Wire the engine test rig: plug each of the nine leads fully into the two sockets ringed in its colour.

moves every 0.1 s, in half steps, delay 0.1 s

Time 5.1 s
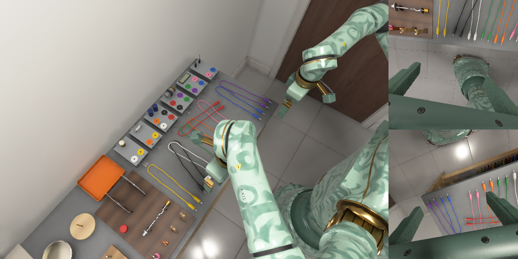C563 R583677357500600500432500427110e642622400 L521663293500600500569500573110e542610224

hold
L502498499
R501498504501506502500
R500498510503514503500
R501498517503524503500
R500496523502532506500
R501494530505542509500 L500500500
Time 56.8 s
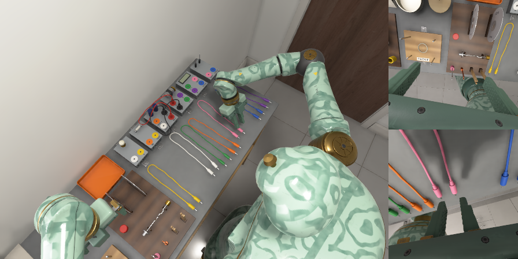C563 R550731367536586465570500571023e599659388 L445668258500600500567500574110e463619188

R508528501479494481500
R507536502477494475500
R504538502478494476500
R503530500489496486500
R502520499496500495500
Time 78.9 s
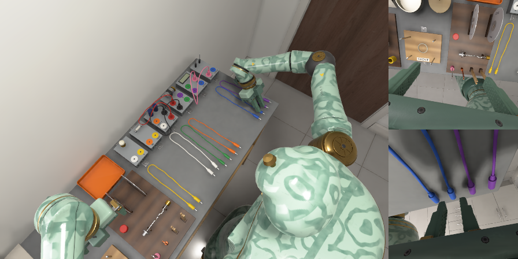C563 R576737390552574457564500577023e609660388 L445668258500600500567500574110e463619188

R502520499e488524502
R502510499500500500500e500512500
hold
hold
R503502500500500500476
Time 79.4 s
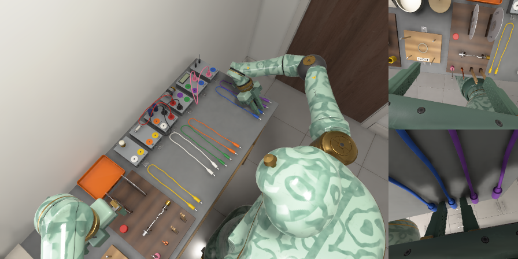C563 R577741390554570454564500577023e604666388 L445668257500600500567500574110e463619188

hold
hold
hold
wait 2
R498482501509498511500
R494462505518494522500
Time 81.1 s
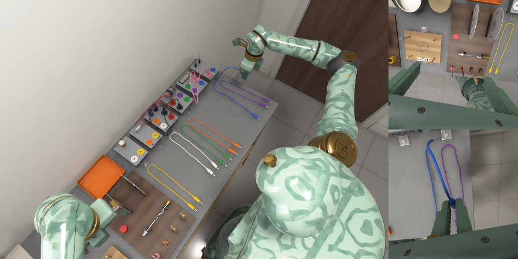C563 R554712419490599505548500588010e625657384 L445668258500600500567500574110e463619188

R441494573524490545500
R446504567523490548500
R450518556522488549500
R457526545519490546500
R470530529516492539500
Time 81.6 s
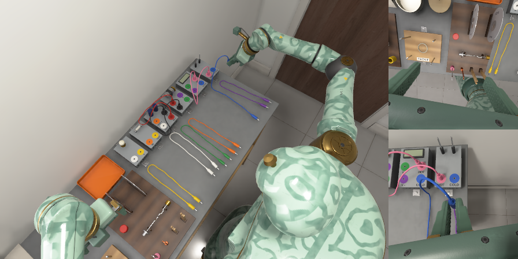C563 R539713437449583521539500592010e626662384 L445668258500600500567500574110e463619188

R481528515511494530500
R494518505507496518500
R500508500
hold
hold
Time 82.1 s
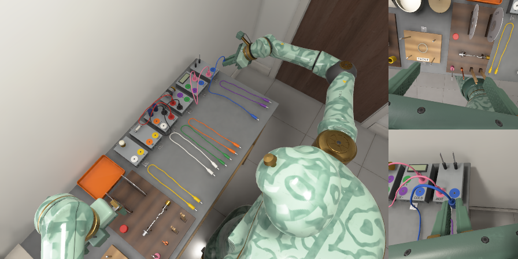C563 R535717441434570525535500594010e629667383 L445668258500600500567500574110e463619188

hold
hold
hold
hold
R476500509
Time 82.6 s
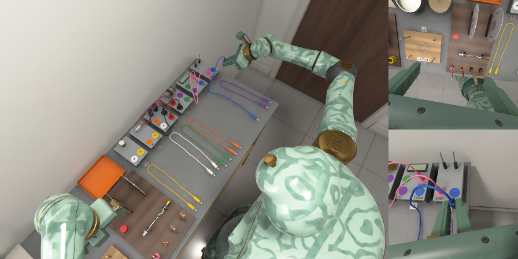C563 R535717441434571525535500594010e629667383 L445668258500600500567500574110e463619188

R453500518499500498500e445496518
R448508519
R457516517502502499500
R478528510
R491532505
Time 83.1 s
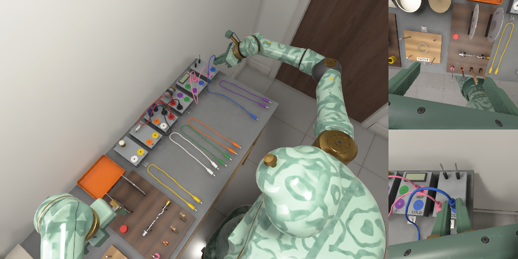C563 R524720445435572525535500594010e617668386 L445668258500600500567500574110e463619188

R498530501
R500524500
R502518499
R502516499
R502518499
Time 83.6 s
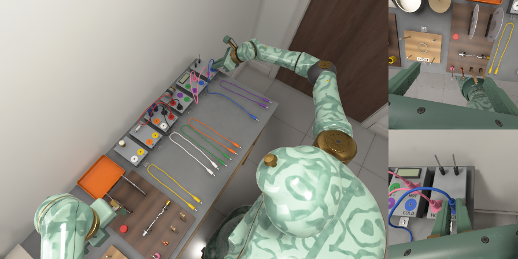C563 R524727445435571525536500593010e615671387 L445668258500600500567500574110e463619188

R502524499
R503528500
R503530500
R503530500
R502520499
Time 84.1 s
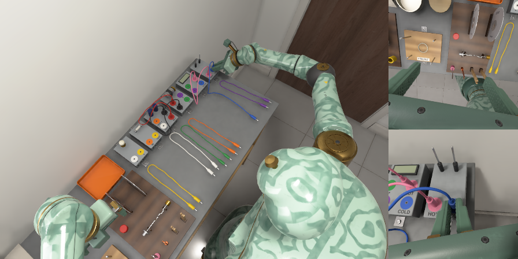C563 R524731445433570526536500593010e614674386 L445668257500600500567500574110e463619188

R502510499
R502498499
R502496499
hold
hold
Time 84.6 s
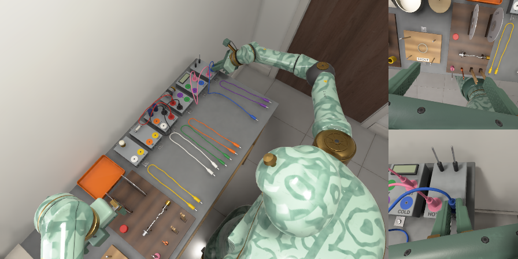C563 R524731445434571525536500593010e615673386 L445668258500600500567500574110e463619188

hold
R502496499499500498510
hold
hold
hold
R503496500
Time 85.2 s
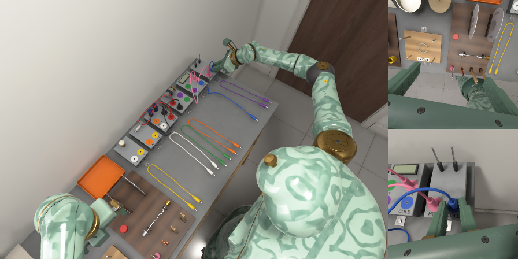C563 R524730445435572525536500593020e614673386 L445668258500600500567500574110e463619188

R512482496
R524466488500500497504
R535454480494504487500
R542452469489508473500
R548456454484512464500
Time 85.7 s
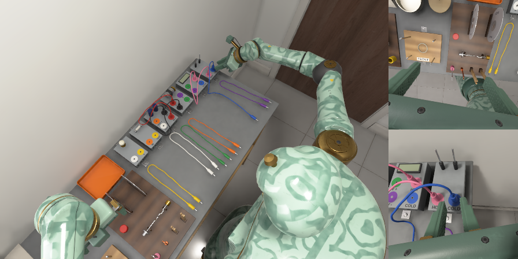C563 R529724443438575524537500593024e619668386 L445668258500600500567500574110e463619188

R555462438482514458500
R560474421479514455500
R561486410478512456500
R559500401476512458500e507474497
R558508397476514458500
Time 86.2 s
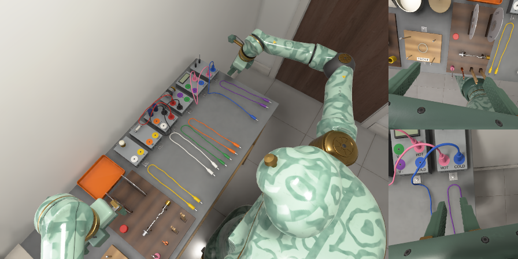C563 R543716425472595515547500588024e624660384 L445668258500600500567500574110e463619188

R557516395475514459500
R554524395472514459500
R551532400472512459500
R545536410470512460500
R540538425470514460500
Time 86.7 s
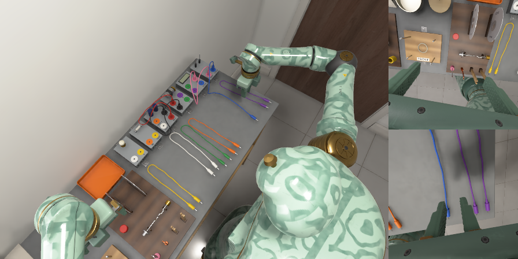C563 R558721397510599494558499582024e623657385 L445668258500600500567500574110e463619188

R532536438470514463500
R523532458473510470500
R516524475481508479500
R508512488490504488500
hold
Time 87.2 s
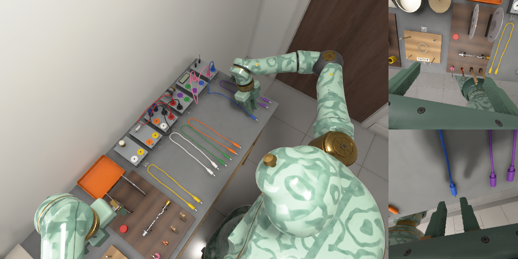C563 R566730383536588468566500575024e614660387 L445668258500600500567500574110e463619188

hold
R507514497490502490500
R515530496481504479500
R510538497478504476500
R506536498480504478500
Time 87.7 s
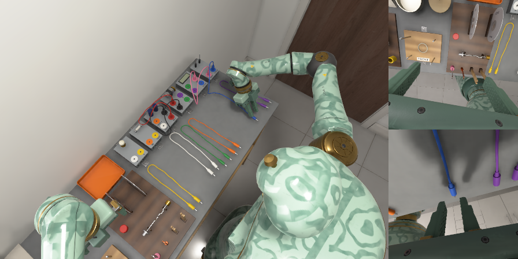C563 R567734382544581460567500574024e608662388 L445668257500600500567500574110e463619188

R504528499487502487500
R504520499496500495500
R502510499
hold
hold
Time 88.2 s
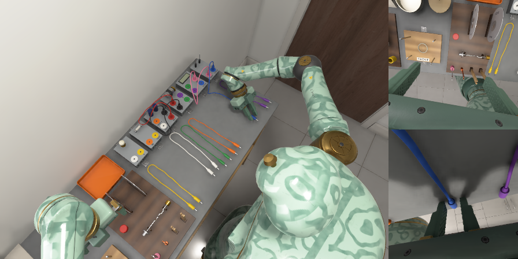C563 R568741382552571451569500573024e600666388 L445668258500600500567500574110e463619188

R500502500500500500476
hold
hold
hold
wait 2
R497484500510496512500
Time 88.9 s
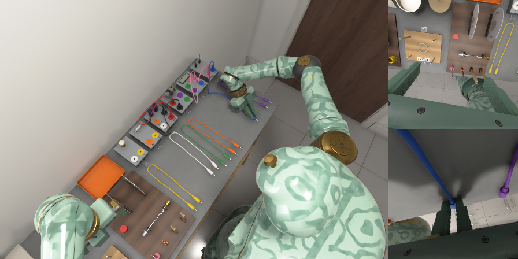C563 R568741382552570451569500573011e600666388 L445668257500600500567500574110e463619188

R493462503519492523500
R484442513527490530500
R472434523530490535500e553456493
R458434534530488537500
R449436541529488539500
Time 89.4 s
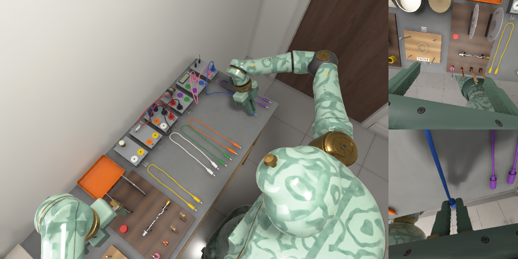C563 R564730385537588470563500577011e612658387 L445668257500600500567500574110e463619188

R442442549528488541500
R436448554529488543500
R431456558528488541500
R429464562527488543500
R428472563525488544500
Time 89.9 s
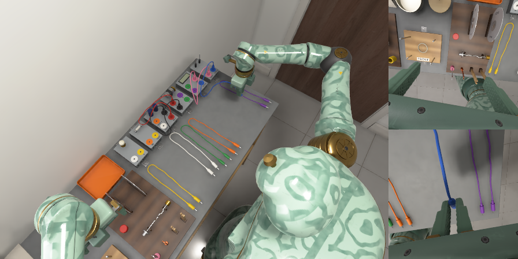C563 R546714400499600501553500585011e618654386 L445668258500600500567500574110e463619188

R431480561526488546500
R433492557526488546500
R436504551524486545500
R444518545522486546500
R452528536520488548500
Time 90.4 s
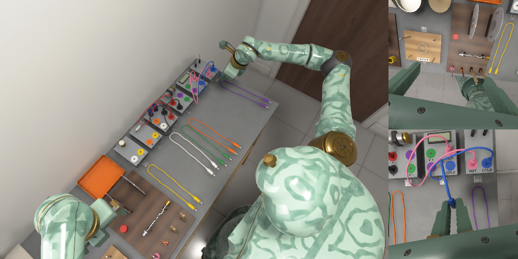C563 R529710415461590519543500590011e621659385 L445668258500600500567500574110e463619188

R468530523517490540500
R482528512511492530500
R493518503505496516500
hold
hold
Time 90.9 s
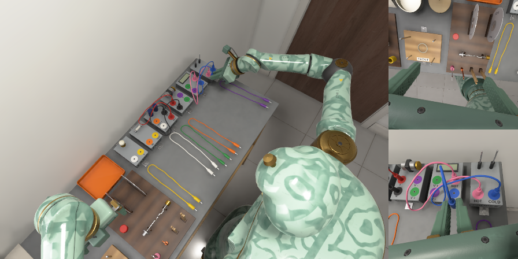C563 R521717421434571525535500593011e625666384 L445668258500600500567500574110e463619188

R502502499
hold
hold
R502502499
hold
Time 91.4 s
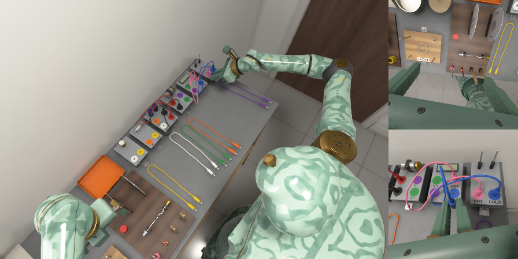C563 R521717421434571525535500593011e625666384 L445668258500600500567500574110e463619188

R500500500
hold
hold
R478498508e473494508
R454500516
R448508519
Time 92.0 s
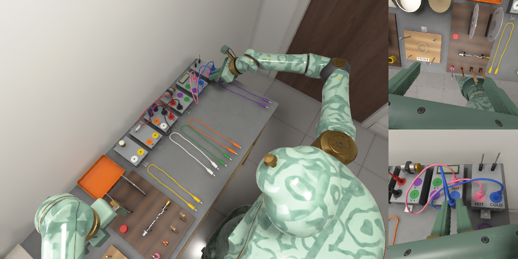C563 R516717423434571525535500594011e620666386 L445668258500600500567500574110e463619188

R457518514
R476526509
R491532505
R498532501
R502524499502500499500
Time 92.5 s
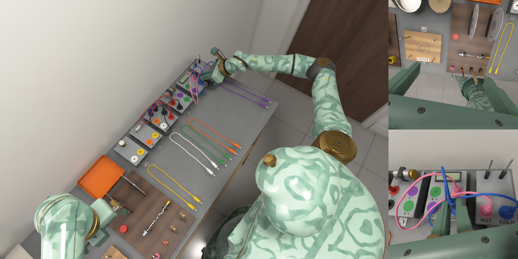C563 R509724425434571525535500593011e613668387 L445668258500600500567500574110e463619188

R502518499
R502516499
R502520499
R500522500
R500528500
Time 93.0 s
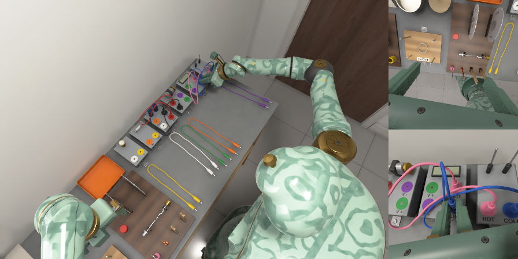C563 R509729425434571525536500593011e612671387 L445668257500600500567500574110e463619188

R500530500
R500528500
R500520500
R500508500
R500496500
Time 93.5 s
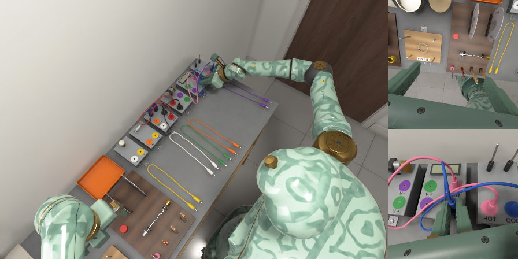C563 R509731425433570526536500593011e612672387 L445668257500600500567500574110e463619188

R500494500
hold
hold
hold
R502498499500500500500
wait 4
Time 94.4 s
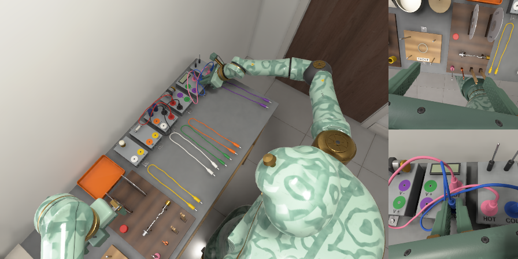C563 R509731425434571525536500593011e611672387 L445668258500600500567500574110e463619188

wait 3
R502498499500500500510
R502498499500500500509
hold
R507488497
R519470492501500502504
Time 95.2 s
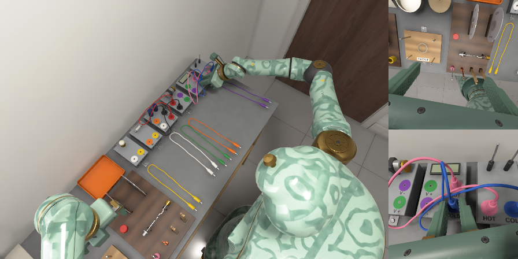C563 R510731425434571525535500593020e612672387 L445668258500600500567500574110e463619188

R531456481497502493500
R536450468490506478500
R536452446484510464500
R538458416482514458500
R536470389479514455500
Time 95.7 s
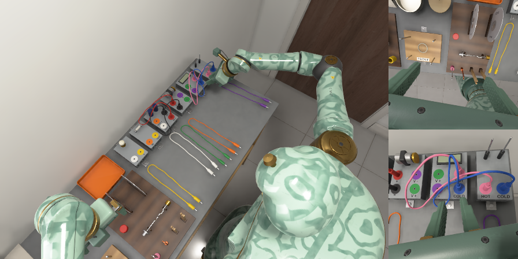C563 R518719415450584522541500591024e616665387 L445668258500600500567500574110e463619188

R534482373478512456500e460458504
R529494361478512456500
R526504356477512459500
R523514356476512460500
R523520356476512460500
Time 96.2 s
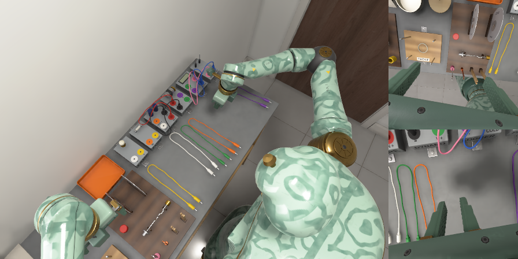C563 R526717379487599507551500586024e606655388 L445668258500600500567500574110e463619188

R520528358476512460500
R518534363473514460500
R519538377470514460500
R520540397469514461500
R515536426471512467500
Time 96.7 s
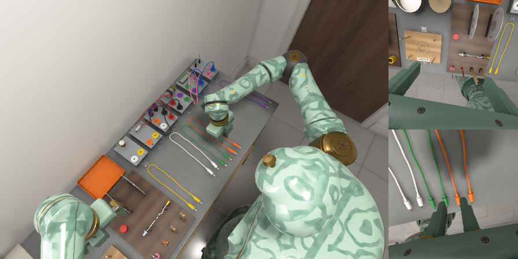C563 R532727342526594479563499578024e581662386 L445668258500600500567500574110e463619188

R512528457476508473500
R507516479485506484500
R504506492494504492500
Re496494498
hold
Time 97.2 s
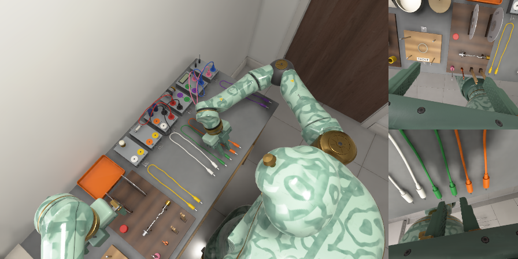C563 R533731336538586467566500575024e577667385 L445668258500600500567500574110e463619188

hold
hold
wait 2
R500496500
hold
hold
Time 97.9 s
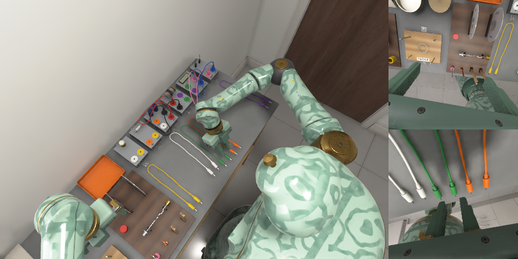C563 R533730336538587467566500575024e576666385 L445668258500600500567500574110e463619188

R502502499499500498500
R509516495490500490500
R515530493481502479500
R515538496477504475500
R509538498478502476500
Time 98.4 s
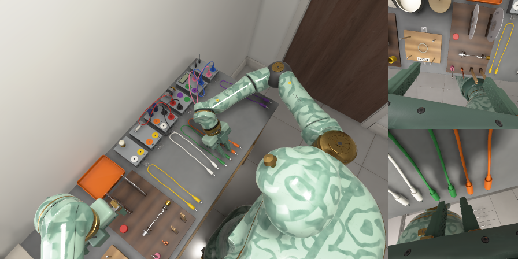C563 R535735335546579458567500574024e575669384 L445668258500600500567500574110e463619188

R503530497487502487500
R502520499496500495500
R502510499
R502504499
hold
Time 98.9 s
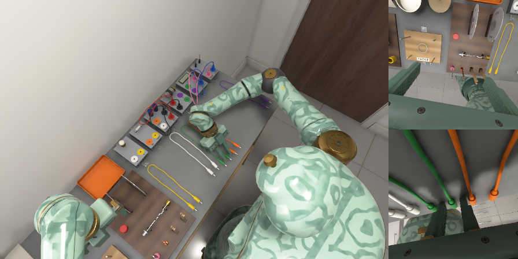C563 R536741335552570452568500574024e571675382 L445668258500600500567500574110e463619188

R502504499501500502476
hold
hold
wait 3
R498486501508494509500
R496468508516488520500
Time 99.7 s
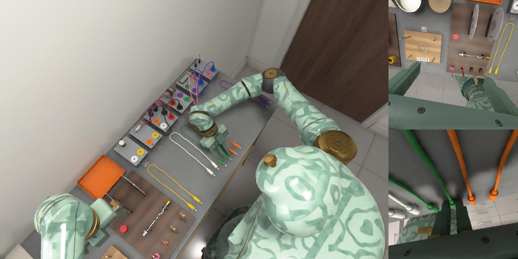C563 R536741335552571453567500574010e572674383 L445668258500600500567500574110e463619188

R492450525523484528500
R485440543526482533500
R480438565526480536500
R476440581524480537500
R471444595523480538500
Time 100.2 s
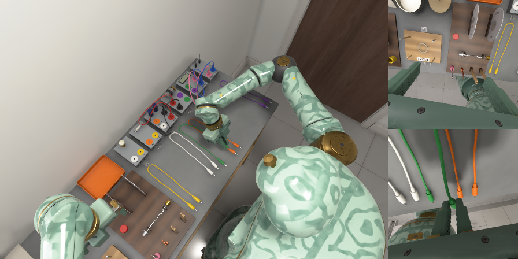C563 R532728344536590476556500583010e578661385 L445668257500600500567500574110e463619188

R468450608521478539500
R466456617520478541500
R462460623520480541500
R461468624517480540500
R461474624515480542500
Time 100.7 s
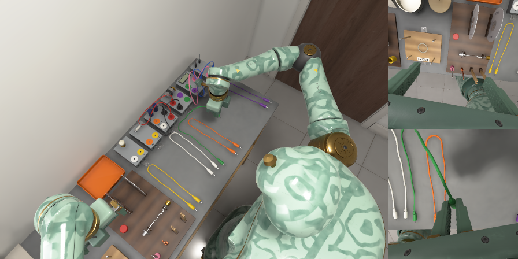C563 R523715374502600499538501593010e594651387 L445668258500600500567500574110e463619188

R461482621515480544500
R463490614514480546500
R463500604511478545500
R463508591508478545500
R466520573506480546500
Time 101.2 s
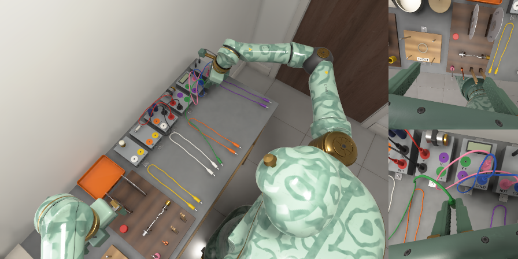C563 R513710406462592507518500598010e605658388 L445668258500600500567500574110e463619188

R470528555504480546500
R478528533503484539500
R485526517503488529500
R491516505500494516500
hold
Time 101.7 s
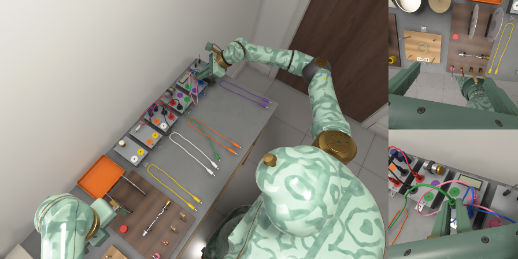C563 R506716419431572501501499600010e610670388 L445668258500600500567500574110e463619188

hold
hold
R502500499
hold
R502500499
